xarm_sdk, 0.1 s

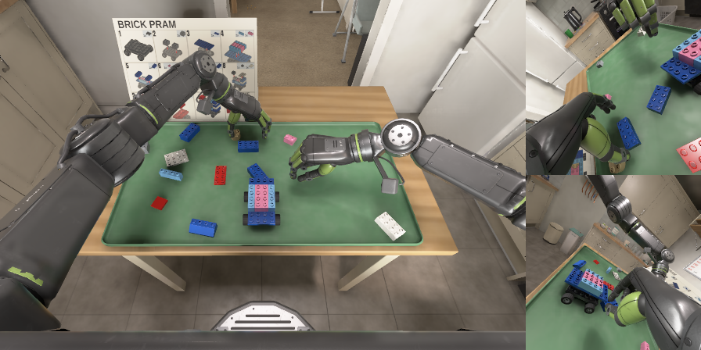R 425 -83 116, 4 42 -91, 11 90 42, 0, tips 15 36 123, 16 55 124, 6 44 72, -10 40 64, -21 39 58. L 606 41 72, 0 0 -100, -3 100 0, 80, tips 15 1 125, 24 -94 126, 6 -94 125, -10 -40 66, -22 -39 59. Base. Head 0 55. Camera 97 -2 594, 57 0 -82, 0 -100 0
right.set_servo_cartesian([425.1, -83.1, 116.0, 155.1, -0.4, 173.1])
right.set_gripper_position(0)
right.move_thumb(15.4, 36.1, 123.2)
right.move_index(16.4, 54.6, 123.9)
right.move_middle(6.3, 43.8, 72.0)
right.move_ring(-9.7, 40.2, 64.0)
right.move_little(-21.2, 39.2, 57.6)
left.set_servo_cartesian([605.8, 41.2, 71.8, 179.9, -0.3, -178.4])
left.set_gripper_position(706)
left.move_thumb(14.7, 0.6, 124.5)
left.move_index(23.5, -94.2, 125.6)
left.move_middle(6.5, -94.0, 125.4)
left.move_ring(-9.8, -40.1, 66.0)
left.move_little(-21.5, -39.4, 59.2)
base.move(0.0, 0.0, 0.0)
head.move(0.0, 55.1)

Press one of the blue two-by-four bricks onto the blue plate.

right.set_servo_cartesian([426.1, -88.2, 91.2, 143.0, -0.3, 178.6])
right.set_gripper_position(32)
right.move_thumb(14.8, 33.7, 124.0)
right.move_index(15.3, 60.2, 125.1)
right.move_middle(6.3, 43.7, 74.4)
right.move_ring(-9.7, 40.2, 66.4)
right.move_little(-21.1, 39.2, 59.8)
left.set_servo_cartesian([607.4, 41.8, 68.5, 179.8, -0.2, -178.3])
left.set_gripper_position(702)
left.move_thumb(14.8, 0.2, 124.5)
left.move_index(23.5, -94.4, 125.6)
left.move_middle(6.4, -93.9, 125.7)
left.move_ring(-9.9, -40.3, 66.0)
left.move_little(-21.6, -39.5, 59.8)
base.move(0.1, 0.1, 0.0)
head.move(0.1, 55.0)
